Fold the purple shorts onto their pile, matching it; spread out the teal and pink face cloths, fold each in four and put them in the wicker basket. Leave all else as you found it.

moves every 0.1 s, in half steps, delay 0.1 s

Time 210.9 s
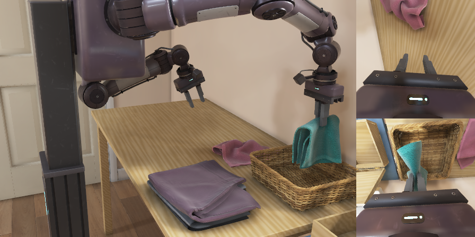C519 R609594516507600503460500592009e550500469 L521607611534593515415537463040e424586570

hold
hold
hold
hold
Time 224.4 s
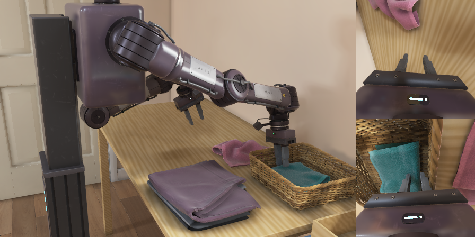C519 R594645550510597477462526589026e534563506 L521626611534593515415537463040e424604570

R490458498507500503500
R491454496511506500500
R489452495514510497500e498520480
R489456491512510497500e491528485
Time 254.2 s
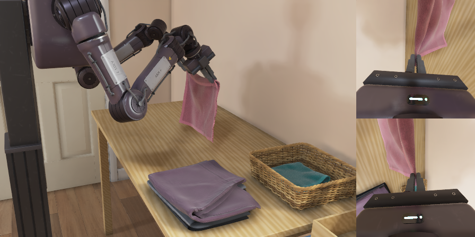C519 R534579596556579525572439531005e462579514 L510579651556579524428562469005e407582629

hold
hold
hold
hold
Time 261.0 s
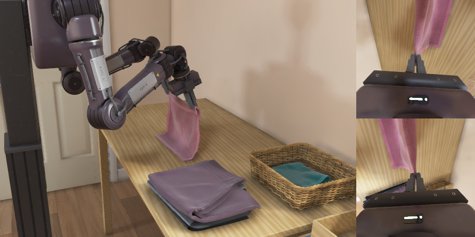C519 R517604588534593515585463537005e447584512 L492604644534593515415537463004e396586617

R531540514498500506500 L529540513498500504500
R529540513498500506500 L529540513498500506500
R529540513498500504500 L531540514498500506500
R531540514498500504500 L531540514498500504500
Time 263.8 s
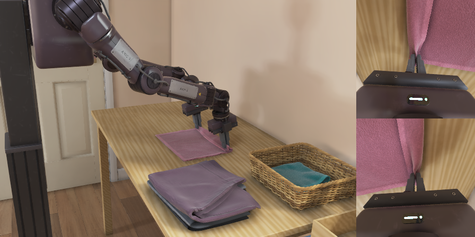C519 R551650603519598509590479539005e472566544 L526650659519598509410521461004e431566640

R485498489 L486498492 B507501500
R483500488 L484500491499500502500 B509502500
R481498488 L481498488 B510502501
R479498484 L476498485 B512502501
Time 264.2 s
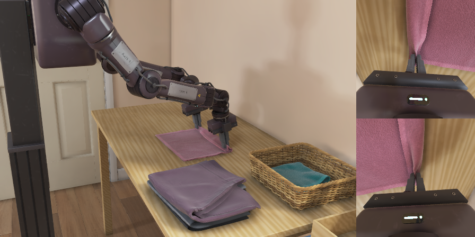C519 R550650603519598509590479539005e472570543 L526650659519598508410521461004e431569642

R475498483 L474498484 B513502500
R473498482 L475498483 B514502500
R475498483 L475498483 B515502500
R473498482 L473498482 B515502500
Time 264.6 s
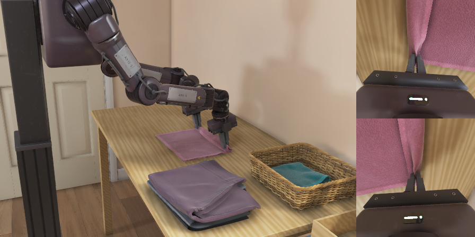C519 R550650603519598509590479539005e471575542 L526650659519598508410521461004e429573644

R473500482e476514490 L472498484 B515503500
R473500482 L472498484 B515503501
R472498484 L474498484 B515502501
R477498483 L475500482 B513502500
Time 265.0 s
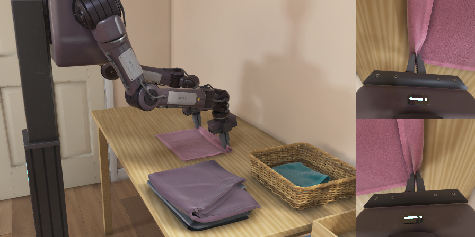C519 R551650603519598509590479539005e471579541 L526650659519598509410521461004e428577647

R479498484 L477498483 B512502500
R480498485 L480498485 B511502500
R481498488 L481498488 B510501500
R485498489 L486500492 B508501500
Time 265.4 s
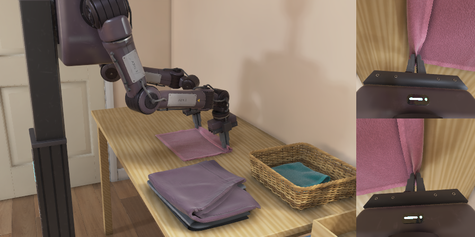C519 R551650603519598509590479539005e471581540 L526650659519598508410521461004e428579649

R488500493 L490500493 B506501500
R493498495 L492498494 B504501500
R495498496
hold
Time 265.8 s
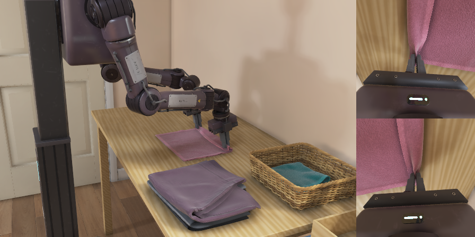C519 R551650603519598509590479539005e471582540 L526650659519598508410521461004e428580650

hold
hold
R498500499
L498498499
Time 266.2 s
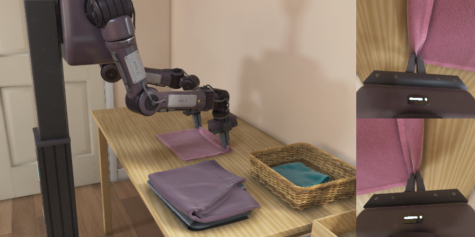C519 R551650603519598509590479539005e471582540 L526650659519598508410521461004e428580650

hold
R498498499
hold
hold
R509498504498500504500 L509498504498500504500
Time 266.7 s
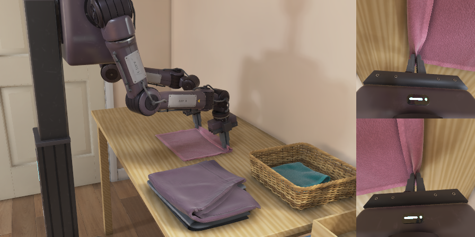C519 R551650603519598509590479539005e471582540 L526650659519598508410521461004e428580650

R518498508496500509500 L518498508496500509500
R522498510495500511500 L522498510495500511500
R522498510495500511500 L522498510495500511500
R520496509496500509500 L519496511496500509500
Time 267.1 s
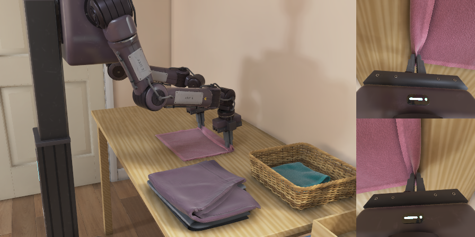C519 R555650605513599506591486540005e477580545 L530650661513599506409514460004e435577650

R518494508496500509500 L518494508496500509500
R518496508496500509500 L518496508496500509500
R519496511496500509500 L521496507496500509500
R522498510496500509500 L522498510495500511500
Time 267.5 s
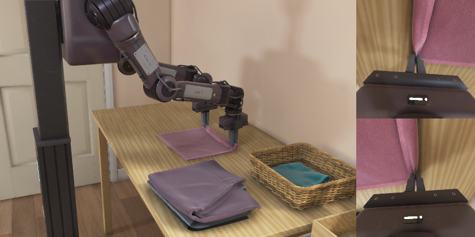C519 R560650607505600503591494540005e485574551 L535650664506600502409506460004e446572650

R520496509496500509500 L518496508496500509500
L507494503
R498494499499500502500 L498496499499500502500
hold
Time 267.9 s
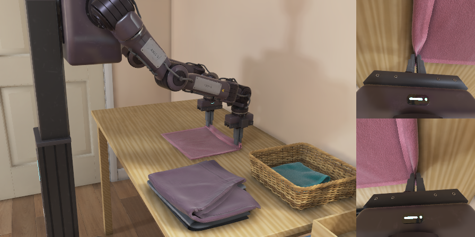C519 R563650609500600500591500541005e493566557 L539650665500600500408500460004e456564651

hold
hold
hold
L496496498
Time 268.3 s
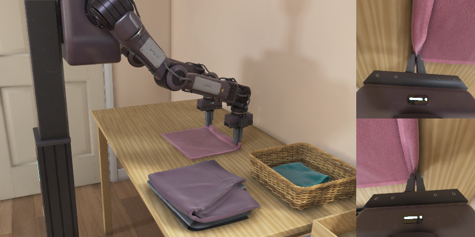C519 R563650609500600500591500540005e493566557 L538650665500600500408500460004e456563651

hold
L495496498
hold
hold
R499498497500500500519 L496498498500500500514
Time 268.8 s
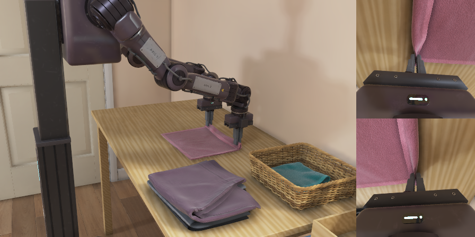C519 R563650609500600500591500540005e493566557 L538650665500600500408500460004e456563651

R500496500500500500540 L498496499500500500532
R500496500500500500540 L500496500
R500496500500500500540 L500496500500500500540
R501496498500500500540 L500494500500500500539
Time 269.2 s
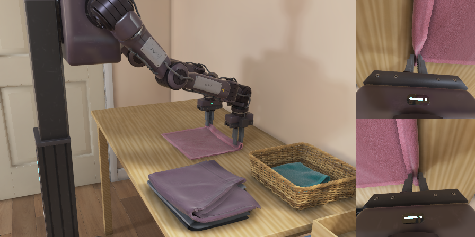C519 R564650609500600500591500540023e494565558 L539650666500600500408500460016e457563651

R499496497500500500533
R499496497
hold
hold
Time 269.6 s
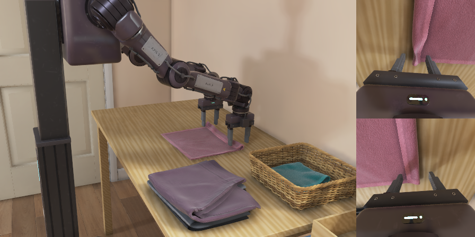C519 R565650609500600500591500540070e495563559 L539650666500600500408500460055e457562651

hold
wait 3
R495496496
R493496495
R493496495
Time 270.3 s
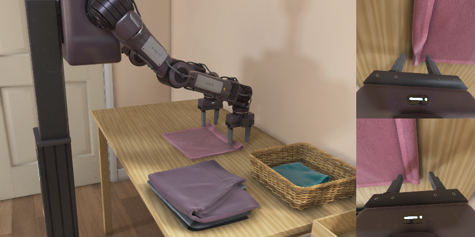C519 R565650610500600500591500540070e495564559 L539650666500600500408500460055e457562651

hold
hold
hold
R496504498502500496500 L498504495502500496500
R496510500502500495500 L499510493502500495500
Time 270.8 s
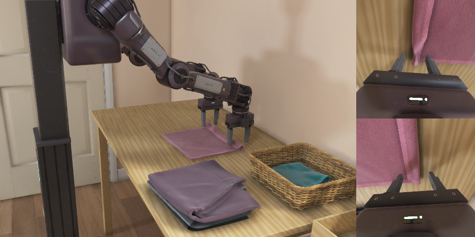C519 R564650609500600500591500540070e494564558 L539650666500600500408500460055e457562651

R496510500502500495500 L499510493502500495500
R499506502503500493495 L502504495503500493497
R501502503503500493500 L502500496503500493500
R503498503503500493490 L503498499503500493500
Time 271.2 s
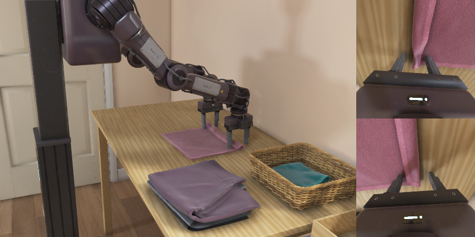C519 R564652610504600502591495540070e493566557 L540652665504600502408505460055e456564650

R507496503503500493500 L506496501503500493496
R512496503503500493494 L509496504503500493496
R514494504503500493500 L512494507503500493500
R514494504503500493495 L514494508503500493500
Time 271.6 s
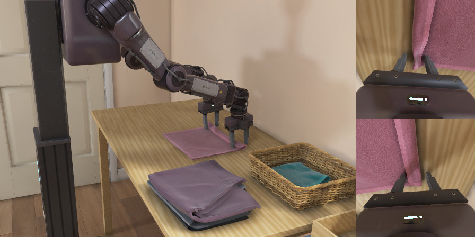C519 R567652611510599504591489540055e492566557 L542652665510599504409510460048e454565650

R514494504504500491500 L512494507503500493500
R513494506504500491494 L512494507504500491494
R513494506504500491500 L511494505504498491500
R511494505504500491495 L511494505504498491496
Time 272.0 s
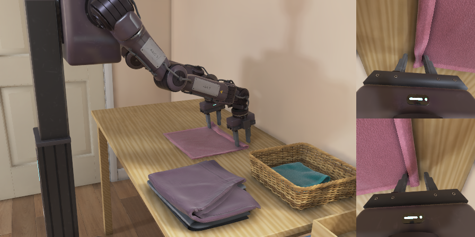C519 R570651613516598507590483540044e493566557 L546651667515599507410517461042e454565651

R512494503504500491500 L513494506505500489500
R512494503504500491495 L513494506505500489496
R512494503504500491500 L513494506504500491500
R511494505505500489496 L515494505504500491496
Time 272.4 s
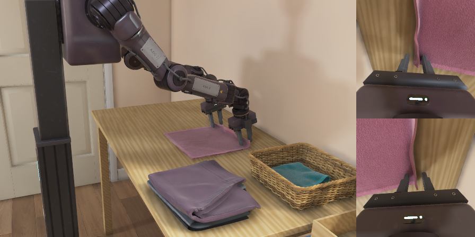C519 R574651614523597510589475539034e493566556 L549651669523597510411525461034e453566652

R513494506505500489500 L515494506505500489500
R515494505505500489496 L515492506505500489496
R515492505505500489500 L513492506505500489500
R510492502504500491504 L509490504504500491504
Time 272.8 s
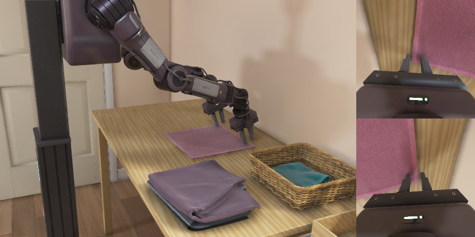C519 R577650616530594513586467538026e493567556 L553650670530595513414533462026e453566652

R503484499502500496500 L500486500502500496500
R495474498498500504509 L495476498499500502509
R489468495498500505500 L491468496498500505500
R486466492498500505505 L487466494497500507505
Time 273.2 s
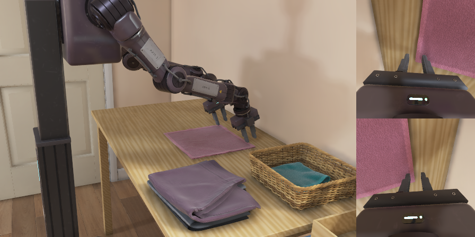C519 R579647616533594514585465538035e492568555 L555647671533593514415536462035e451567653

R482470490496500509500 L482468492496500509500
R476472490495500511505 L476474490495500511505
R467476486494500513500 L469478486494500513500
R460480482494500513505 L460478481494500513505
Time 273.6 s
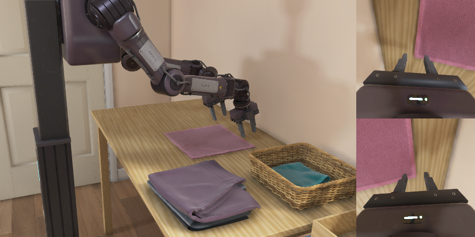C519 R575641615527596511587471539045e490570553 L551641670526596511412529461045e449568653

R454482480494500513500 L451480477494500513500
R451484477494500513500 L451484477495500511500
R470490485 L469490486497500507500
R490496493
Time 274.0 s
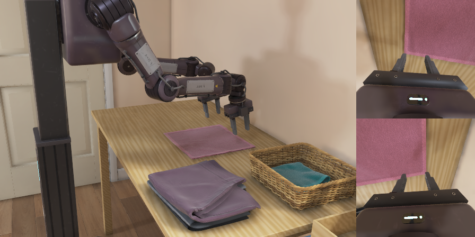C519 R566637611517598507590481540050e485574550 L542637665517598508410519460050e445572650

hold
hold
hold
hold
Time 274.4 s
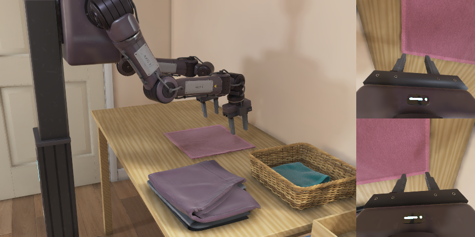C519 R565637610516598507590482540050e485575550 L541637665516598507410517460050e444573650

R496498498
R497500501 L496498498
hold
R500498500
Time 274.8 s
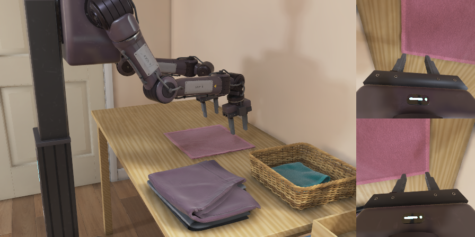C519 R565637610516598507590482540050e485574550 L541636665516598507410517460050e444573650

hold
hold
R474504484498500505503 L473504486498500505503
R449510471496500509507 L452510475496500509507
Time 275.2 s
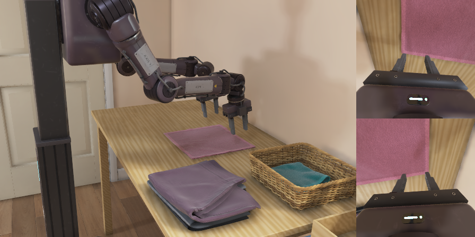C519 R565637611516598507590482540050e485574550 L541637665516598507410517460050e444573650

R446514470495500511500 L447514472495500511500
R453516473495500511510 L452516475495500511510
R461520479495500511500 L461520479495500511500
R469524482495500511500 L468522484495500511500
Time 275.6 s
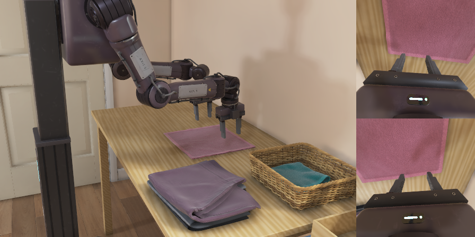C519 R554640605509600504591491541060e479578546 L530640660508600503409509460060e439577646

R473528486496500509500 L473526488497500507500
R476530490498500505500 L476530490498500505500
R480530491498500504500 L480530491498500505500
R485530494498500504500 L487528494
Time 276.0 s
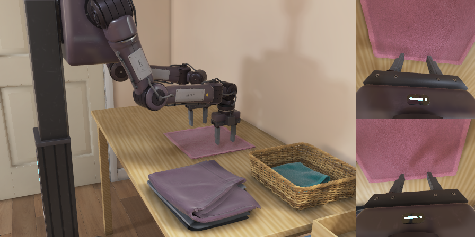C519 R549646602502600501591498541060e476579546 L524646657502600501409502460060e437578644

R493526497 L493526497499500502500
R498520499 L498522499
R498514499 L498514499
R498510499 L498510499
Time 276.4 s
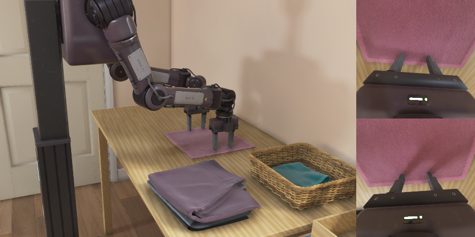C519 R547652601500600500591500541060e477579546 L523652656500600500409500460060e438578645

hold
hold
hold
R499502497500500500492 L496502498500500500492
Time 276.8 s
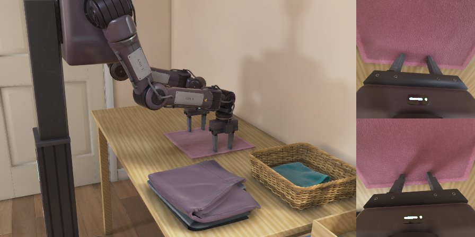C519 R547653601500600500591500541060e477579546 L523653656500600500409500460060e438577646

hold
hold
hold
hold
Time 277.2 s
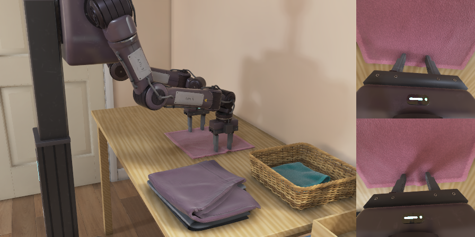C519 R547653601500600500591500541052e477579546 L523653656500600500409500460052e438577646

hold
R498502499500500500492 L498502499500500500493
hold
L496502498500500500497
hold
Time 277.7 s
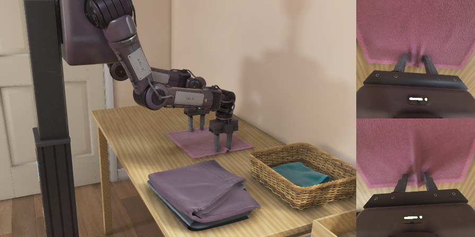C519 R547653601501600500591499541045e477579546 L523653656500600500409500460046e438577646

hold
R497502497500500500493 L496502498500500500495
hold
L496502498500500500497
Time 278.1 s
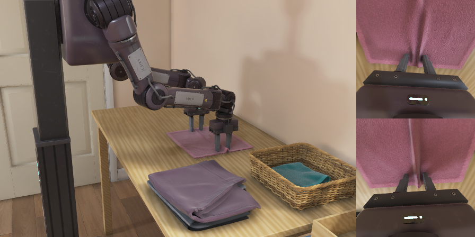C519 R547653601501600500591499541038e477579546 L523653656501600500409500460038e438577646

hold
R499502497500500500492 L498502499502500501495
hold
L496502498499500502497
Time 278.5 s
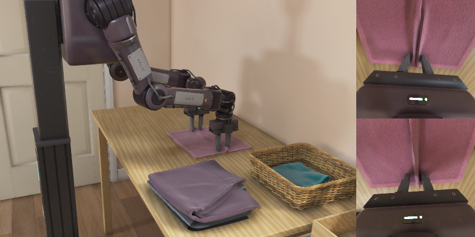C519 R547653601501600500591499541030e477579546 L523653656501600500409501460031e438577646

hold
L499502497500500500500
R497502497499500502492 L499502497500500500494
hold
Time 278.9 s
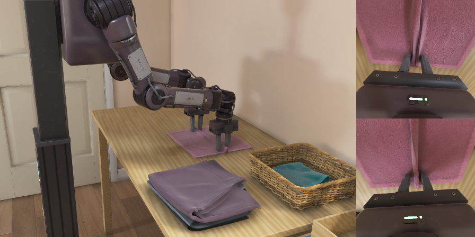C519 R547653601501600500591499541030e477579546 L523653656500600500409500460028e438577646

R498502499500500500500 L496502498
hold
hold
R497502497500500500493 L496502498500500500492
hold
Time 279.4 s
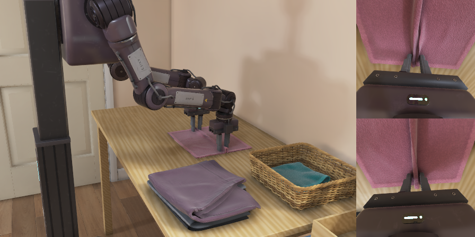C519 R547653601500600500591500541022e477579546 L523653656500600500409500460022e438577646

R499502497500500500497
hold
hold
R497502497500500500496 L496502498500500500494
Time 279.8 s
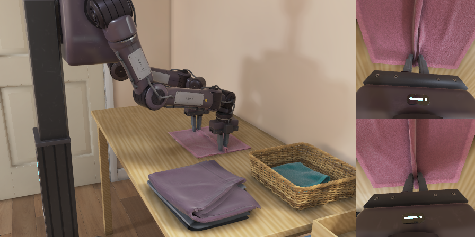C519 R547653601500600500591500541013e477579546 L523653656500600500409500460015e438577646

hold
hold
R497502497500500500495 L496502498500500500495
R497502497500500500495 L496502498500500500495
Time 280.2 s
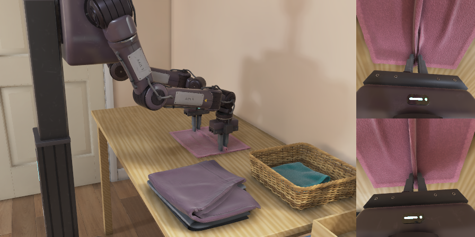C519 R547653601500600501591499540010e477579546 L523653656500600500409500460010e438577646

hold
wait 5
R499498497 L498498499
R499492497 L498494499
R499486497499500497500 L498486499503500499500
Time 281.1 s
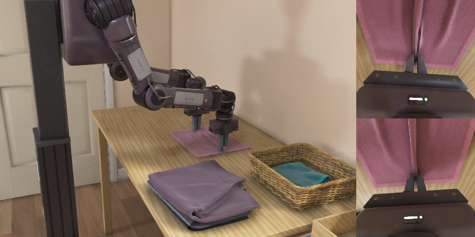C519 R547653601500600501591499540008e477579546 L523653656500600500409500460008e438577645

R498478499500500496500 L498478499503500497500
R502466501503500493500 L500466500504500491500
R504456500506500487500 L504456502506500487500
R505450502506500485500 L507450503506500485500
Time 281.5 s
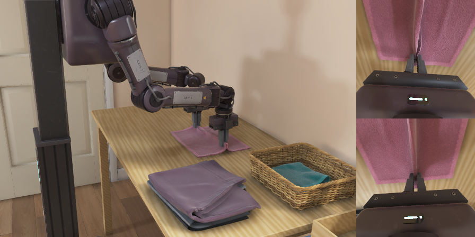C519 R548647601505600502591495540008e475580544 L524647656505600502409506460008e435579645

R509446504506500485500 L511446505506500485500
R514448504506500485500 L513448506506502485500
R515452506506500487500 L515452506506502485500
R518456508506500487500 L516456507506500487500
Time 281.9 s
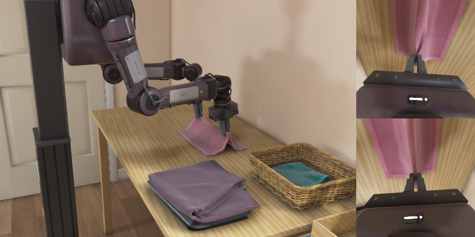C519 R550636602516598507590482540008e472582540 L526636658516598507410518461008e431581645

R522456510506500485500e504498502 L520456509506500487500
R525456509506500485500e505498502 L526456511506500485500
R526458511506500485500e513496501 L527456512506500485500
R529458513506500485500e517494501 L529458513506500485500
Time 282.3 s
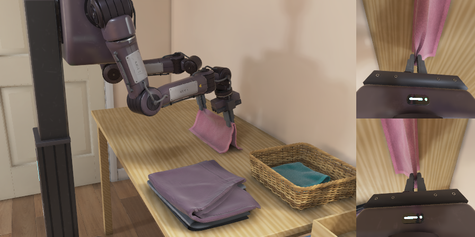C519 R556627605527596512587471539008e473582539 L532627660526596511412529462008e430580647

R533460514506500485500e520494504 L533460514506500485500
R537462514506500485500e522492505 L537462516507500484500
R536466513506500487500 L535466515506500485500
R520478509504500491500 L520478509504500491500
